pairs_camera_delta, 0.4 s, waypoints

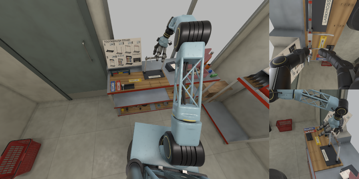R 216 -367 931, -36 60 71, 17 80 -58, 21, tips 0 -24 176, 30 123 158, 0 21 178, -30 122 159. Base. Camera 843, 0 -57 -82

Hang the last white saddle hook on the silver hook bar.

position x=-125 y=+94 z=-18 rotation rx=+0.9 ry=-1.1 rz=-0.7 grip=-1 thumb thumb_x=+0 thumb_y=+0 thumb_z=+0 index index_x=+0 index_y=+1 index_z=-1 middle middle_x=+0 middle_y=+0 middle_z=+0 ring ring_x=+0 ring_y=+2 ring_z=-2 | base forward=+0 left=+0 turn_left=+0.0
